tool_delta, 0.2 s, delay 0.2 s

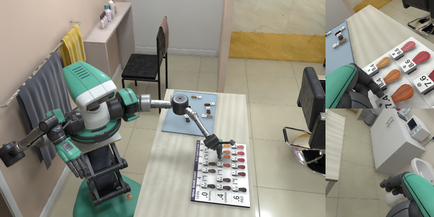R -381 1020 937, 1 100 0, 78 -1 -63, 96, tips 15 -12 123, 21 106 124, 4 106 125, -13 107 122, -28 104 102. L 295 1308 1277, 18 98 -4, -23 0 -97, 12, tips 16 -27 125, 16 -63 126, 7 -45 63, -10 -43 56, -22 -42 51. Base. Camera 2191, -1 61 79, 100 2 0

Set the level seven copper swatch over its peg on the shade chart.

Rt500500500 L497501514500500500488t501486497i502514496m500500500r500500500l500500500 B500500500
